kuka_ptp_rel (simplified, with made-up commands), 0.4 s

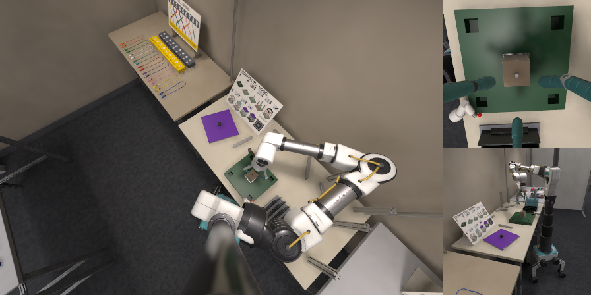R joints 104 35 -111 130 -88 77 -27, 298 -80 1062, -1 -5 -100, 49 -87 4, 65, tips 0 -39 199, 34 19 199, -34 20 199. Torso joints 494. Base. Head 24 69. Camera 27 16 1994, 33 15 -93, 40 -91 0

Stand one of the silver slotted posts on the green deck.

PTP_REL {A1 0.02, A2 0.04, A3 0.04, A4 -0.05, A5 0.06, A6 0.04, A7 -0.10}
GRIP(65.8)
